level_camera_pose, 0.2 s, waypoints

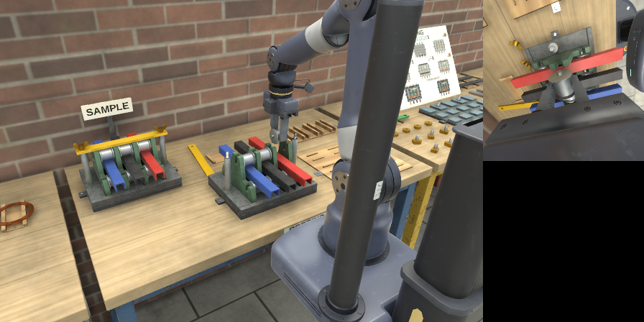R 109 465 975, 0 100 0, 50 0 -86, 33. Base. Camera 633, 0 50 87, 100 0 0
R527616494500600500550500414033 B500500500

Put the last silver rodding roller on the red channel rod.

R527617494500600500550500413000
